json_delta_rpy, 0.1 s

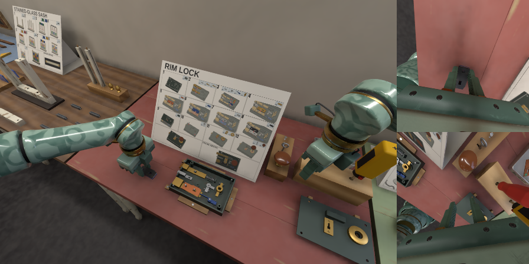R 400 -284 156, 1 1 -100, 51 -86 0, 32. L 488 186 12, 1 0 -100, 89 -45 1, 24. Base. Head 0 48. Camera 163 0 565, 67 0 -74, 0 -100 0

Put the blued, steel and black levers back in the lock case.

{"left": {"position": {"x": 0.0, "y": 0.0, "z": 2.5}, "grip": 0.00}}
